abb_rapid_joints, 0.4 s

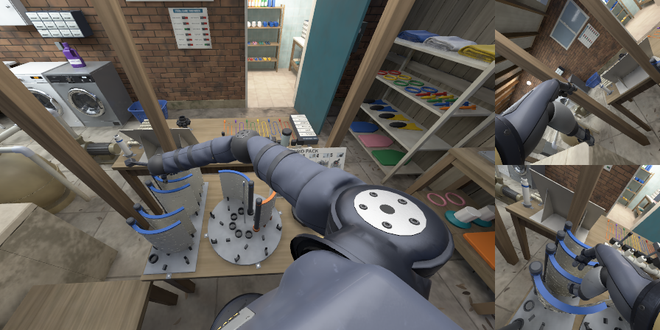R joints 76 13 -100 60 42 -61 108, 716 -84 1009, 16 21 -96, 80 -59 1, 34, tips 15 22 124, 24 71 125, 6 71 125, -10 41 66, -21 39 60. L joints 62 39 -33 76 61 -53 -18, 749 289 1282, 50 -4 -87, -75 49 -45, 96, tips 15 12 123, 21 -106 124, 4 -106 125, -13 -107 122, -28 -104 102. Torso joints 878. Base. Head -40 46. Camera 112 -52 1590, 53 -45 -72, -64 -77 0
T_ROB_R: MoveAbsJ [75.7,13.3,-100.3,60.0,42.0,-60.6,108.4], vmax, fine, tool0;
T_ROB_R: g_MoveTo 33.7;
T_ROB_R: Set_thumb [15.1,22.5,123.9];
T_ROB_R: Set_index [24.1,71.0,125.1];
T_ROB_R: Set_middle [6.4,71.5,125.4];
T_ROB_R: Set_ring [-9.8,40.6,66.4];
T_ROB_R: Set_little [-21.5,39.4,59.5];
T_ROB_L: MoveAbsJ [62.1,39.3,-33.0,75.8,61.0,-53.3,-18.3], vmax, fine, tool0;
T_ROB_L: g_MoveTo 96.0;
T_ROB_L: Set_thumb [15.0,12.0,123.1];
T_ROB_L: Set_index [21.1,-105.7,124.2];
T_ROB_L: Set_middle [4.0,-106.2,125.3];
T_ROB_L: Set_ring [-12.6,-106.9,121.5];
T_ROB_L: Set_little [-28.1,-104.4,102.2];
Set_torso [877.8];
Set_base [0.0,0.0,0.0];
Set_head [-40.0,46.0];

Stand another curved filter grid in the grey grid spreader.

T_ROB_R: MoveAbsJ [75.5,13.2,-100.3,59.6,42.0,-60.4,108.3], vmax, fine, tool0;
T_ROB_R: Set_thumb [15.0,22.6,123.9];
T_ROB_R: Set_index [24.1,70.4,125.1];
T_ROB_R: Set_middle [6.6,71.7,125.3];
T_ROB_R: Set_ring [-9.8,40.6,65.9];
T_ROB_R: Set_little [-20.8,39.4,58.8];
T_ROB_L: MoveAbsJ [62.1,39.2,-33.0,75.7,61.1,-53.2,-18.4], vmax, fine, tool0;
